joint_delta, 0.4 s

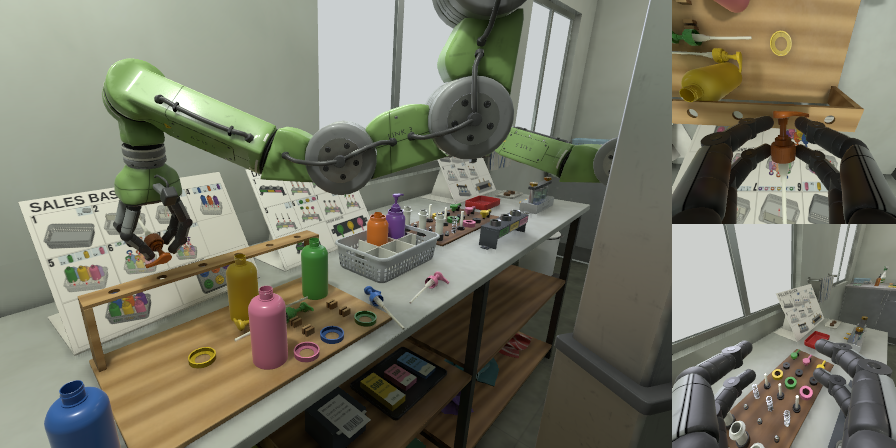R joints -19 -28 70 60 106 56 -45, 653 -168 1143, 90 -36 -24, -37 -93 0, 68, tips 18 -42 147, 18 42 147, -18 42 146, -18 -42 147. L joints 71 3 57 53 140 133 3, 277 658 1044, 18 7 -98, -50 86 -3, 22, tips 18 19 147, 18 -19 147, -18 -21 147, -18 20 147. Torso joints 841. Base. Camera -374 493 1276, 92 -22 -31, -23 -97 0

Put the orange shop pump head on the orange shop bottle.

R501498501501501499500501i500500500m500500500r500500500 L424436471630657341404501t500500500i500499500m500506498r500495498 B500500500
